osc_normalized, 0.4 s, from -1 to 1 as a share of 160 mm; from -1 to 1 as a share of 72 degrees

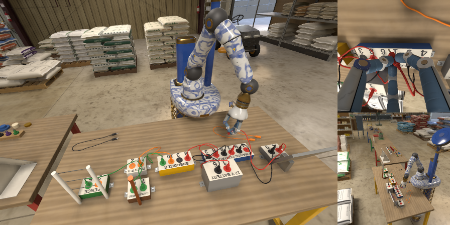R 418 118 132, 10 -20 -98, 55 83 -11, 7, tips 0 -9 144, 13 4 145, -12 4 145. Base. Camera 963 -264 714, -80 8 -60, 14 99 -6

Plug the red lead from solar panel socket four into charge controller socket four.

[0.276, 0.313, 0.027, 0.348, -0.236, -0.043, 1.00, 0.000, 0.000, 0.000, 0.000, 0.000, 0.000, 0.000, 0.000, 0.000, 0.000, 0.000, 0.000]
